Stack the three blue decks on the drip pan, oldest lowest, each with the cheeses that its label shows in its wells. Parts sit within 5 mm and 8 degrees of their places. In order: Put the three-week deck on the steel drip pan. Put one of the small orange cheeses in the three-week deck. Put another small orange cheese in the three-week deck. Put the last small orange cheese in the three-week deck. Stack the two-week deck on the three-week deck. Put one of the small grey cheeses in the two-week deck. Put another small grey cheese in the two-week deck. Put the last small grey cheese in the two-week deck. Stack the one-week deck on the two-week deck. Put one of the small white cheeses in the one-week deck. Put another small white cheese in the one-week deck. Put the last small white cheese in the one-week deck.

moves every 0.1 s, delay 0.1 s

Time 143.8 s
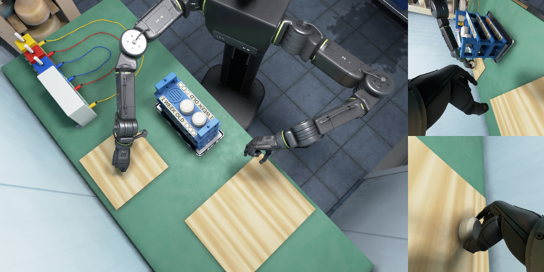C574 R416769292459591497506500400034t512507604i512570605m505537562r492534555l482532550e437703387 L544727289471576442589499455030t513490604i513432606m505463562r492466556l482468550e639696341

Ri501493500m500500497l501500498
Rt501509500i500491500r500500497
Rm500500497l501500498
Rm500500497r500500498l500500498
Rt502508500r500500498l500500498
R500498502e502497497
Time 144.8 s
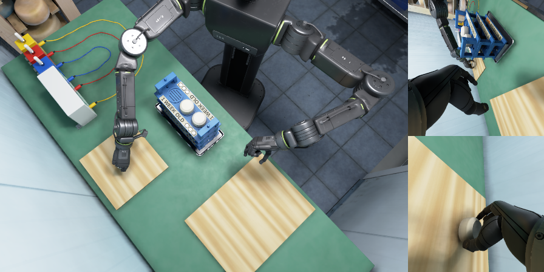C574 R416768292459591497506500400033t513507605i512569606m505537555r492534550l482534545e437702387 L544727289471576442589499455030t513490604i513432606m505463562r492466556l482468550e639696341

R514448517500505500500t499508499i501492499m500501500r500501499l500501499
R523449527500508500500e489455520
R532456537500511500500e490454523
R538463543500513499500e493458523
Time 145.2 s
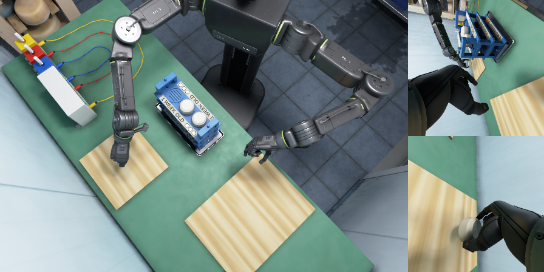C574 R420753296459591499502499400033t513507604i512568605m505537554r492535549l482534544e434690392 L544727289471576442589499455030t513490604i513432606m505463562r492466556l482468550e639695341

R540468547501514499500e495464522
R541470548501514500500e498467520
R541470548501514500500e501469517
R541471548501515500500e504470515
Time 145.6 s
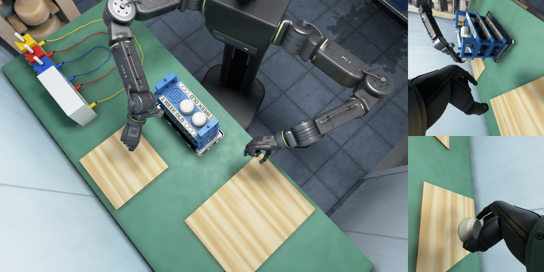C574 R433742310460591504488499401033t512507604i512568605m505538554r492535549l482535544e432677400 L544727289471576442589499455030t513490604i513432606m505463562r492466556l482468550e639696341

R542470548501515500500e507472512
R542471548501515500500e510471510
R542471548501515500500e520461510
R542470548501515500500e531450510
